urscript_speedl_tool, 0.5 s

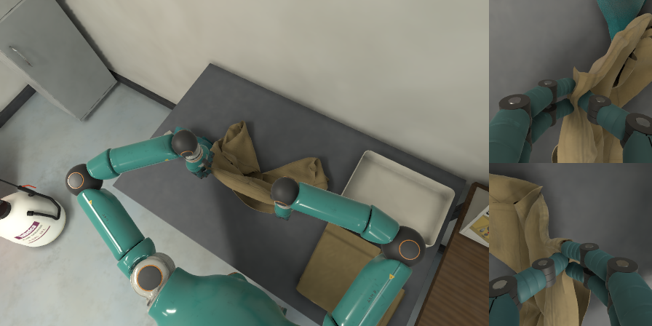R 35 990 254, 4 100 7, -39 8 -92, 0, tips 0 -11 144, 12 -1 146, -12 2 146. L -234 991 403, 4 100 7, 54 -8 84, 0, tips 0 13 145, 12 -3 147, -12 -3 146. Base. Camera 1170, -9 92 39, 99 10 0

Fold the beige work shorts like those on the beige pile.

speedl(in_tool([-0.013, -0.002, -0.134, 0.14, 0.00, 0.11]), a=5) # right
rq_move(254) # right
set_thumb([0.000, 0.000, 0.000]) # right
set_index([0.000, 0.000, 0.000]) # right
set_middle([0.000, 0.000, 0.000]) # right
speedl(in_tool([0.013, 0.009, -0.133, -0.13, 0.00, -0.02]), a=5) # left
rq_move(255) # left
set_thumb([0.000, 0.000, 0.000]) # left
set_index([0.000, 0.000, 0.000]) # left
set_middle([0.000, 0.000, 0.000]) # left
set_base([0.000, 0.000, 0.000])
